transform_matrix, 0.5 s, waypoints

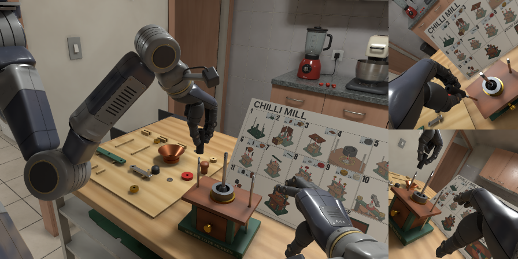R 580 -141 1034, 5 66 -75, 26 72 64, 96, tips 15 -12 123, 21 106 124, 4 106 125, -13 107 122, -28 104 102. L 485 72 1115, 1 -1 -100, -87 -50 0, 9, tips 15 -34 124, 23 -56 125, 6 -59 125, -10 -42 56, -22 -41 51. Base. Camera 270 -473 1392, 31 86 -40, 94 -33 3
right matrix: -0.965 0.258 0.051 0.580 0.227 0.720 0.656 -0.141 0.132 0.644 -0.753 1.034; gripper: 0.096; thumb: 0.015 -0.012 0.123; index: 0.021 0.106 0.124; middle: 0.004 0.106 0.125; ring: -0.013 0.107 0.122; little: -0.028 0.104 0.102
left matrix: 0.498 -0.867 0.007 0.485 -0.867 -0.498 -0.005 0.072 0.008 -0.003 -1.000 1.115; gripper: 0.009; thumb: 0.015 -0.034 0.124; index: 0.023 -0.056 0.125; middle: 0.006 -0.059 0.125; ring: -0.010 -0.042 0.056; little: -0.022 -0.041 0.051
base: 0.000 0.000 0.000

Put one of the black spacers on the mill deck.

right matrix: -0.965 0.258 0.051 0.580 0.227 0.721 0.654 -0.141 0.131 0.643 -0.755 1.034
left matrix: 0.498 -0.867 0.014 0.484 -0.867 -0.498 0.004 0.072 0.004 -0.014 -1.000 1.103; gripper: 0.000; thumb: 0.016 -0.047 0.120; index: 0.022 -0.050 0.123; middle: 0.006 -0.053 0.123; little: -0.021 -0.041 0.051
